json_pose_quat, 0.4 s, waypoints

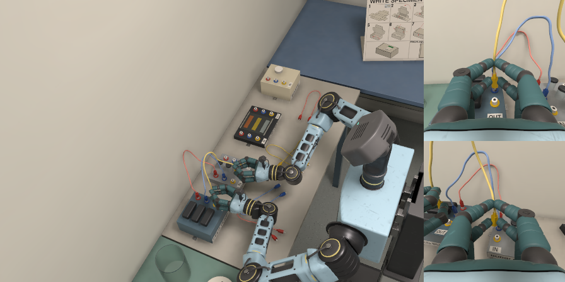R 558 -75 144, 98 18 -8, 18 -98 -1, 0, tips 19 -6 132, 19 6 131, -19 10 130, -19 -11 130. L 585 66 152, 100 -1 2, -1 -100 -6, 0, tips 19 7 132, 19 -8 132, -19 -10 131, -19 11 130. Base. Camera -11 815 1615, 38 -51 -77, -88 -45 -13
{"right": {"position": [0.558, -0.075, 0.144], "rotation": [0.066, -0.731, -0.062, -0.676], "gripper": 0.000, "thumb": [0.019, -0.006, 0.132], "index": [0.019, 0.006, 0.131], "middle": [-0.019, 0.010, 0.130], "ring": [-0.019, -0.011, 0.130]}, "left": {"position": [0.585, 0.066, 0.152], "rotation": [0.017, -0.698, 0.024, -0.715], "gripper": 0.000, "thumb": [0.019, 0.007, 0.132], "index": [0.019, -0.008, 0.132], "middle": [-0.019, -0.010, 0.131], "ring": [-0.019, 0.011, 0.130]}, "base": [0.000, 0.000, 0.000]}

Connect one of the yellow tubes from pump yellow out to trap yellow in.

{"right": {"position": [0.561, -0.078, 0.121], "rotation": [-0.003, -0.714, 0.001, -0.701], "thumb": [0.019, 0.027, 0.106], "index": [0.019, -0.038, 0.091], "middle": [-0.019, -0.032, 0.094], "ring": [-0.019, 0.031, 0.095]}, "left": {"position": [0.586, 0.067, 0.144], "rotation": [0.017, -0.699, 0.023, -0.714], "thumb": [0.019, -0.027, 0.107], "index": [0.019, 0.037, 0.090], "middle": [-0.019, 0.034, 0.093], "ring": [-0.019, -0.031, 0.095]}}
